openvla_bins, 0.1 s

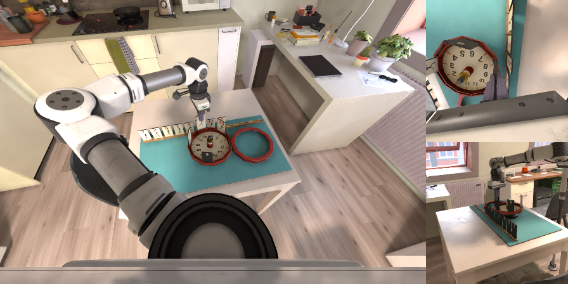R -56 -112 710, 0 58 81, -41 -74 53, 3. Base. Head 0 54. Camera 1421, 0 -59 -81

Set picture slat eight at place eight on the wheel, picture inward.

128 130 129 128 128 128 1 128 128 128 128 128
